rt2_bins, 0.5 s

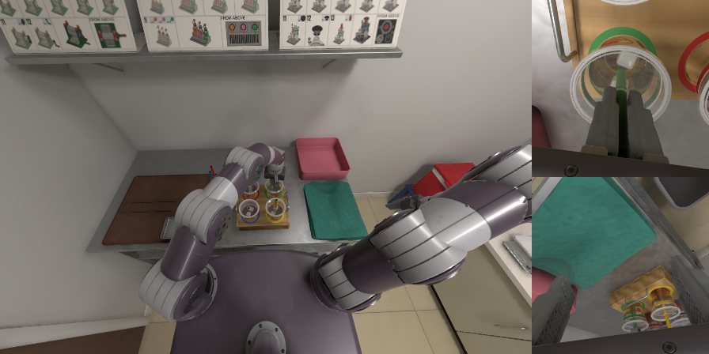R 261 -471 307, 19 31 -93, -85 53 1, 94. L 529 -68 169, 9 -1 -100, 17 98 0, 11. Base. Camera 15 -6 927, 59 -2 -81, -4 -100 0

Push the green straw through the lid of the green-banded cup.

0 128 128 128 128 128 128 0 128 128 128 128 128 128 233 128 128 128
